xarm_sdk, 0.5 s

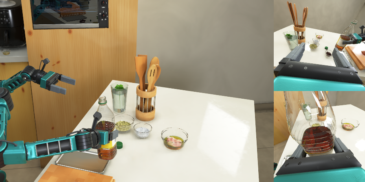R 279 -588 1046, 89 23 -39, 29 -95 11, 77. L 394 -261 1113, 34 -93 -17, -94 -34 0, 94. Camera -664 -1375 1877, 73 50 -46, 58 -82 3
right.set_servo_cartesian([278.6, -588.4, 1046.0, 164.7, -66.0, 31.1])
right.set_gripper_position(694)
left.set_servo_cartesian([393.7, -261.3, 1113.0, 179.3, -80.0, -69.3])
left.set_gripper_position(850)

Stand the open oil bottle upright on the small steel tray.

right.set_servo_cartesian([245.3, -535.2, 1053.9, 174.8, -67.6, 41.8])
right.set_gripper_position(609)
left.set_servo_cartesian([393.6, -260.5, 1113.1, 179.4, -80.0, -69.4])
